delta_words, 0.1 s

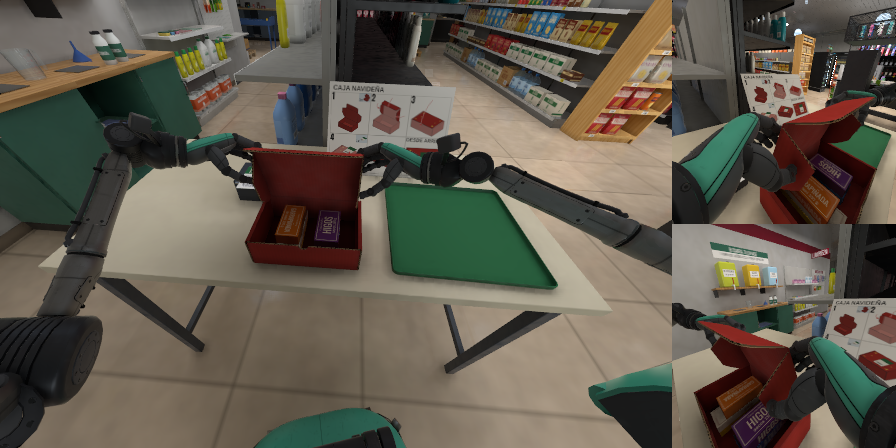R 57 281 416, -77 64 -3, -32 -34 89, 62, tips 15 8 124, 21 86 126, 4 83 125, -12 83 122, -27 84 110. L -168 281 434, 75 65 -13, -43 32 -85, 42, tips 15 -24 123, 21 -81 125, 4 -81 125, -12 -83 122, -27 -85 109. Base. Camera 1267, 2 71 70, 100 -3 0

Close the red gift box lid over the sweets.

R left 1 down 9 near 17 tipaway 8 close 7t500506500i500500500m500497500r500497500l500497499 L left 1 down 9 near 19 tipaway 8 tipright 1 close 27t502484496i499515498m500506499r500503500l500502500 B500500500
